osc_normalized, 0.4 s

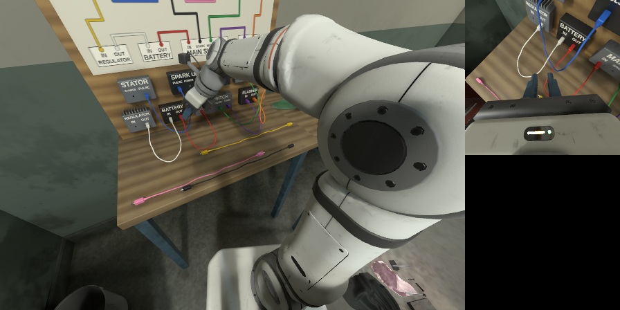R 492 261 984, 26 58 -78, 92 -40 1, 20. Base. Camera 5 144 1255, 71 -5 -70, -7 -100 0

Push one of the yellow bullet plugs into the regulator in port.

[-0.014, -0.182, -0.187, -0.004, -0.002, 0.445, 0.64, 0.000, 0.000, 0.000]
